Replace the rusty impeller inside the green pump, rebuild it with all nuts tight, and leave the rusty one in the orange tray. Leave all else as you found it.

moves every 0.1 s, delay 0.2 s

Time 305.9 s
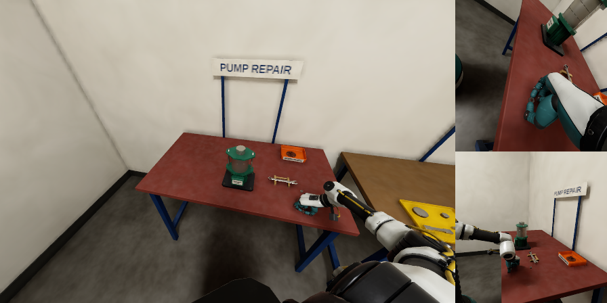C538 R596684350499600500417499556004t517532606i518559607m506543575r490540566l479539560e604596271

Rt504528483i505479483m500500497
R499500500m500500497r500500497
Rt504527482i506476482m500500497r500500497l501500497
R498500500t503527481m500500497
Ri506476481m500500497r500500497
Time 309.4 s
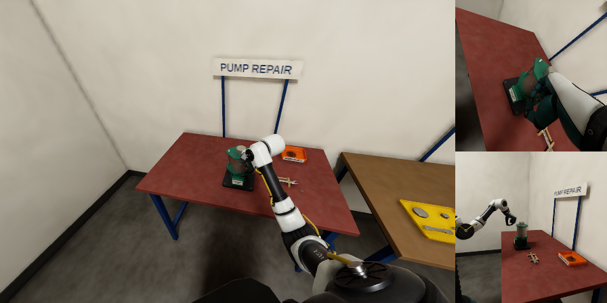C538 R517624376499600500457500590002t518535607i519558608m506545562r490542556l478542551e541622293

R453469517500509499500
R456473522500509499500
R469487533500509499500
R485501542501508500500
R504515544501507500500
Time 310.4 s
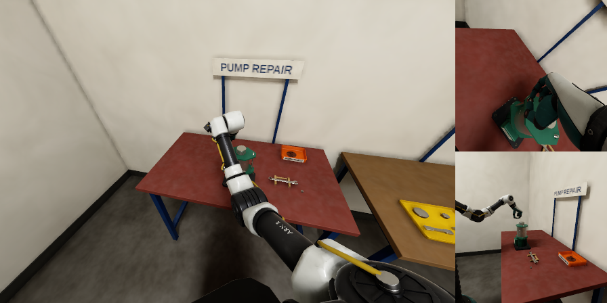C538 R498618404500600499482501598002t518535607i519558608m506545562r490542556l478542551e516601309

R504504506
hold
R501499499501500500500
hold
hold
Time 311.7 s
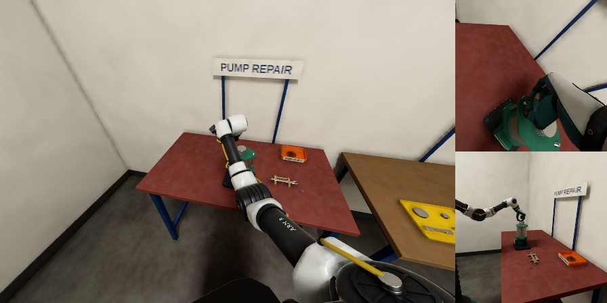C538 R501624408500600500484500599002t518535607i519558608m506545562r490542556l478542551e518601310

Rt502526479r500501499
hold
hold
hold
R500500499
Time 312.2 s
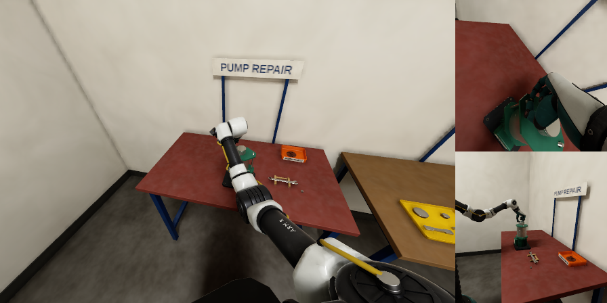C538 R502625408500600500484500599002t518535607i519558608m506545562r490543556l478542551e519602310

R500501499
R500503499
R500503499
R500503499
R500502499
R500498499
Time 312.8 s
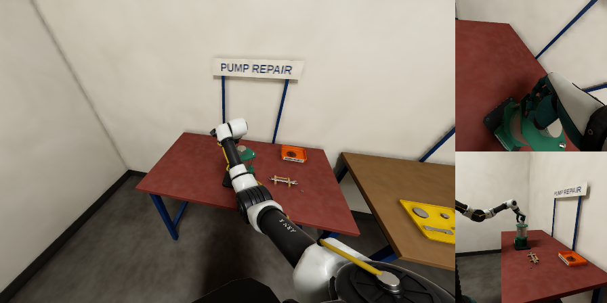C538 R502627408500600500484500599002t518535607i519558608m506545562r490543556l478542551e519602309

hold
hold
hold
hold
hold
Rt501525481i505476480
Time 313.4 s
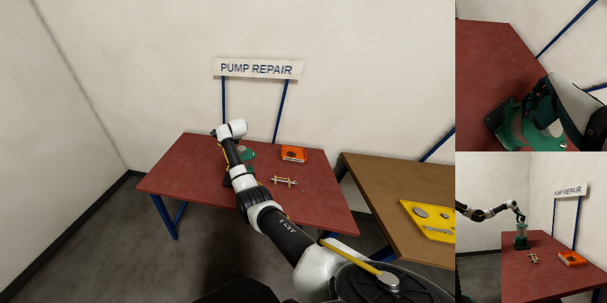C538 R502627408500600500484500599002t518535607i519558608m506545562r490543556l478542551e519602310

Rt500513492i502487492
Rt500499500i500500501
Rt499497500i498502500
Rt499495500i495505500
Rt500493501i498508499m500499503r500498502l500499502
Rt500496499i499506499m500498507r500499503l500499503
Rt500499499i499503499m500499508r500498507l501497504
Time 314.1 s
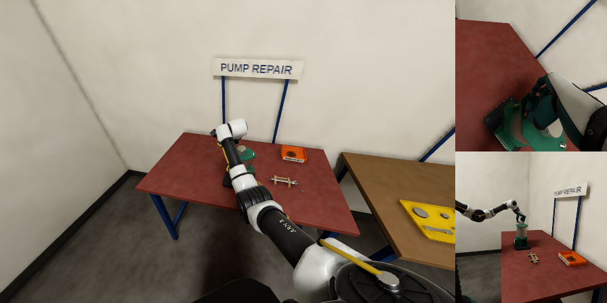C538 R502627409500600500485500599007t518531607i519561608m506545562r490543556l478542551e519602309

Ri499500500m500499507l501498505
R495499494m500500505l500500503
R490500486r500500502l500500503
R493500486r500500502
R502498494m500500501l500500502
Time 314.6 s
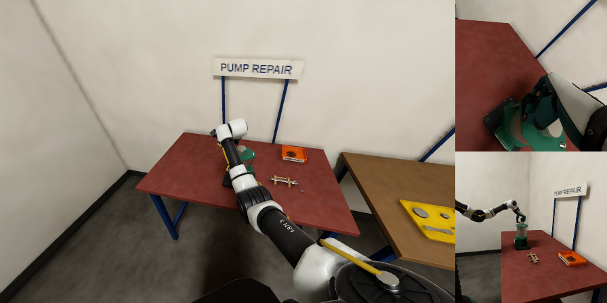C538 R501627407500600500484500599010t518529606i517565608m507543573r490540563l478539557e518603308

R511498500r500500502l500500502
R517498501
R516499506i500498499
R508499516r500500501
R495497517i500496499
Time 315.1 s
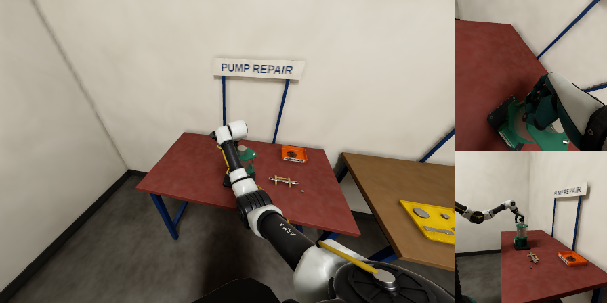C538 R504628406500600500484500599012t518529606i517568609m506543574r490540565l478539560e522605308

R488497508i500499500
R483498498
R480499497t502502500i500501501
R483499492i500501500
R494498483t503503499
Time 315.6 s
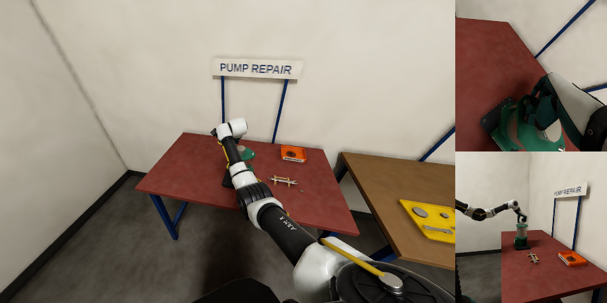C538 R500628410500600499484501599011t515528607i518564607m507543574r490540566l478539560e516600311

R505499480
R512498489t500500499
R515497498
R517498500t499499500
R517498507
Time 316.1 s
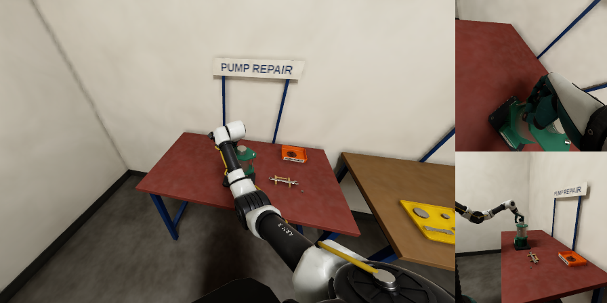C538 R500628405499600500484500599009t518530606i518565608m507543574r490540566l478539560e519605307

R510499517i499496499
R496497517
R488498507i500499500
R483498498
R480498497
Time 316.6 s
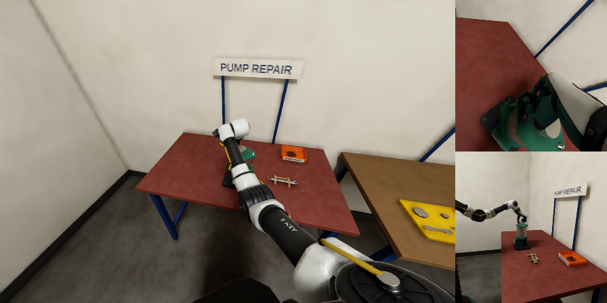C538 R503628411500600499484501599011t517528607i518564608m507543574r490540566l478539560e518600311

R483498492t504502499
R493498482
R505500481
R512499490
R515497498
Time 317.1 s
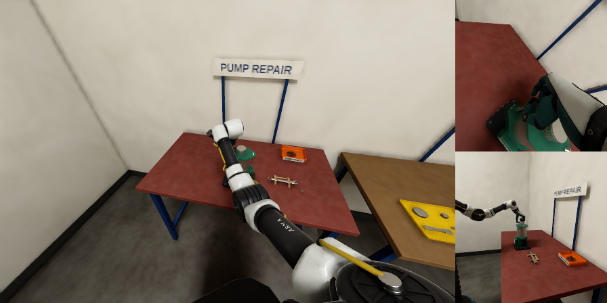C538 R498628406500600500484500599009t518529606i518564608m507543574r490540566l478539560e518604307

R517498499
R514498505
R505499516t499500500
R494498517i500497499
R488498508i500499500
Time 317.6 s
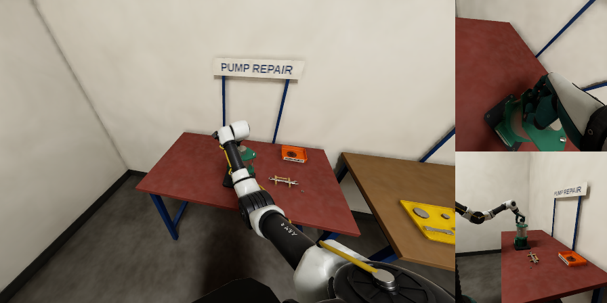C538 R504628407500600500484500599010t518530606i517565608m507543574r490540566l478539560e521603309

R484498498
R480498497t503501499i500501500
R483499492
R492498483t505502499
R504500481t501501499
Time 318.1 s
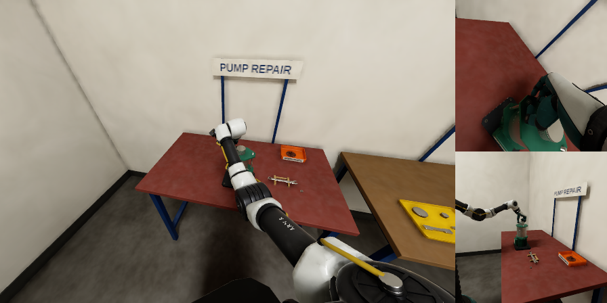C538 R498628410500600500484500599011t516528607i518564608m507543574r490540566l478539560e515600311

R511498489
R516497498t499500500
R517498500
R514498506
R504499516i500496499
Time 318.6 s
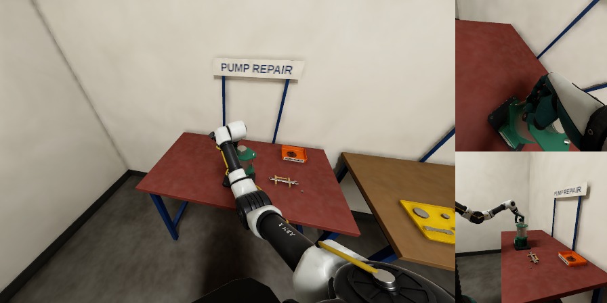C538 R502628406500600500484500599011t518530606i518568609m507543574r490540566l478539560e520605307

R494498517i500497499
R488498507i500499500
R484498498
R480498497
R483498492t504502499
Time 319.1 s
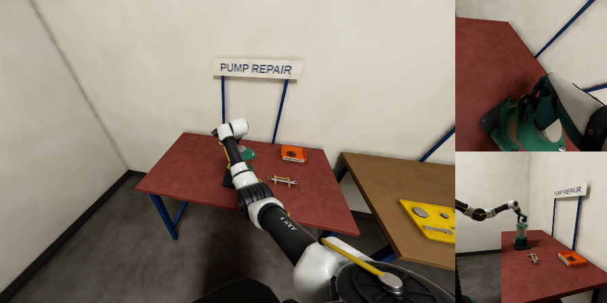C538 R502628411500600499485501599011t515528607i518564608m507543574r490540566l478539560e518600311

R493498483
R505500481
R511499490
R515497498t499500500
R517497500
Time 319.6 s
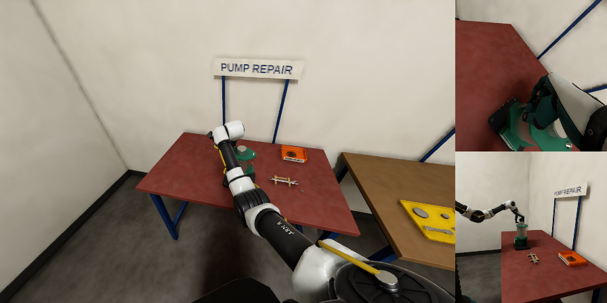C538 R500628405500600500484500599009t518530606i518564608m507543574r490540566l478539560e519605307

R515498505
R504499515
R494498517i500498499
R488498508
R484498499
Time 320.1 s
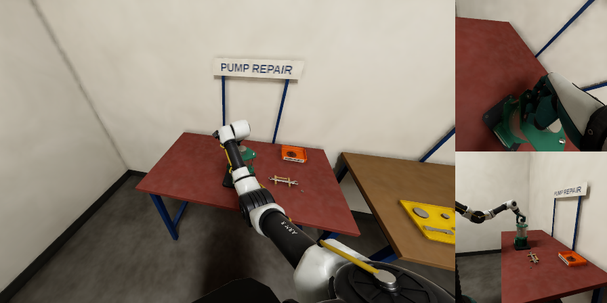C538 R504628410500600500484500599009t517530606i518565608m507543574r490540566l478539560e520601311

R480498497t502501499
R483498492t505501499
R492498482t505502498
R504500481
R511499489t500501500
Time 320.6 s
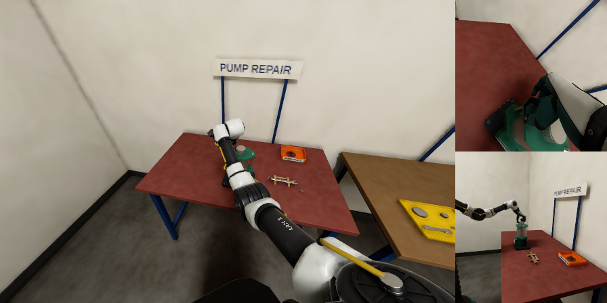C538 R498628409500600500484500599010t518529607i518564608m507543574r490540566l478539560e516602309

R516497498
R517498500t499500501
R513498502
R499499505
R489497506
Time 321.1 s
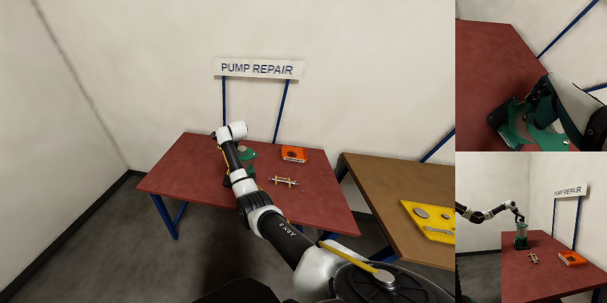C538 R504628406500600500484500599011t518530606i517567608m507543574r490540566l478539560e522605307

hold
R495498500
hold
hold
R497498492
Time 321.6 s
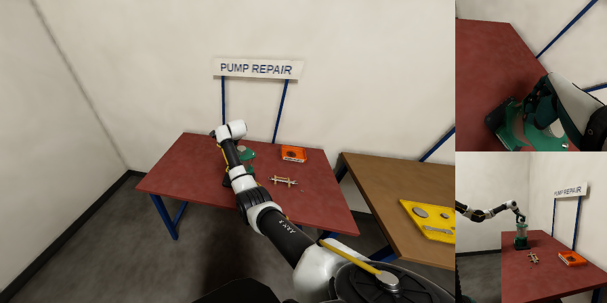C538 R501628408500600500484500599009t518529607i518564608m507543574r490540566l478539560e518602309

R494498486
R497498489
R505498497
R514499501
R518499501
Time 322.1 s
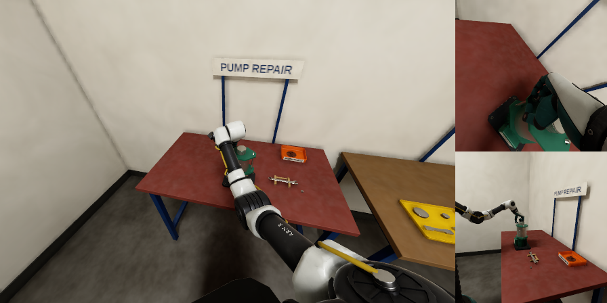C538 R500628405500600500484500599010t518529607i517566608m507543574r490540566l478539560e518605307

R513499509
R501498518i501496499
R492497515
R486498503i500499500
R482498497i500501500
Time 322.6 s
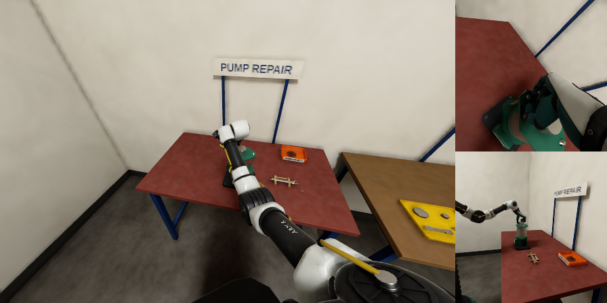C538 R503628411500600500484500599009t518529607i518564608m507543574r490540566l478539560e519600311

R480498496
R488498489t503503498
R499499480t502503498
R509500482t500501499
R513497493
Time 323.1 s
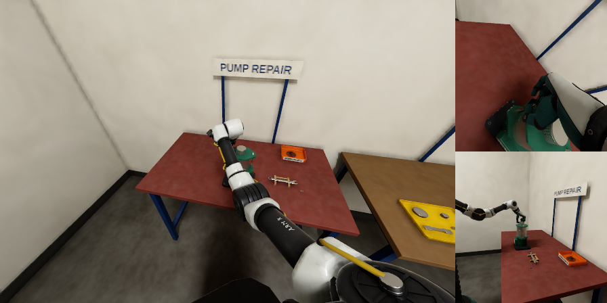C538 R498628408500600500484500599010t518529606i518565608m507543574r490540566l478539560e517603308

R516497500t499499500
R518497502
R514498511
R503498518i499496499
R492498514
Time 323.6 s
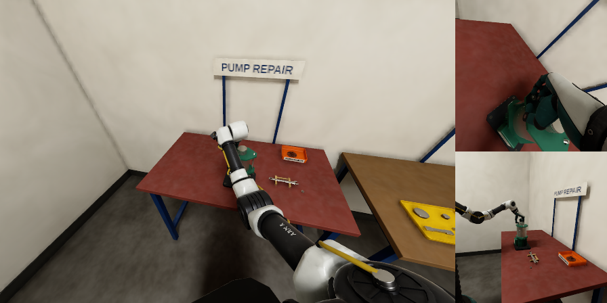C538 R505628406500600500484500599011t517529606i518567608m507543574r490540566l478539560e522604308

R485498503
R481498497
R480498496t503502500
R487498488
R499499480t503504499
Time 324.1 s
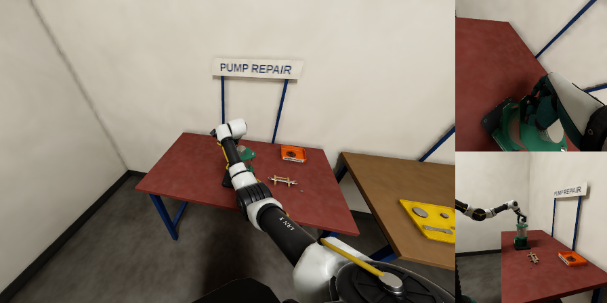C538 R499628410500600499484501599012t515527607i518564608m507543574r490540566l478539560e516600311

R509499483t501501499
R513498494
R515497500t499499500
R517498500
R509499503i500498499
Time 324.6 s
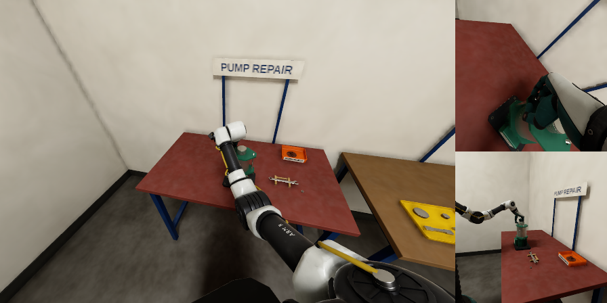C538 R500628406499600500484500599009t518530606i517565608m507543574r490540566l478539560e519605307

R494499506
R489498505i500498499
Ri500499500
hold
hold
